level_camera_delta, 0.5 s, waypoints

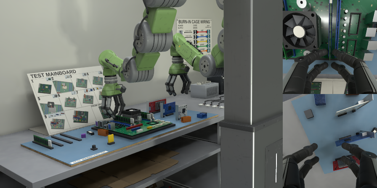R 178 279 1699, 0 100 0, -87 0 -48, 56, tips 19 -36 146, 18 36 147, -18 36 147, -18 -36 147. L -142 341 1508, 3 100 -1, -72 1 -70, 10, tips 19 13 147, 18 -13 146, -18 -11 146, -18 11 147. Base. Camera 1258, -1 16 99, 100 4 0

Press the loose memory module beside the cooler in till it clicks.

R500500500500500500501t500500500i500500500m500500500r500500500 L500494500500500500499t500500500i500501500m500499500r500501500 B500500500
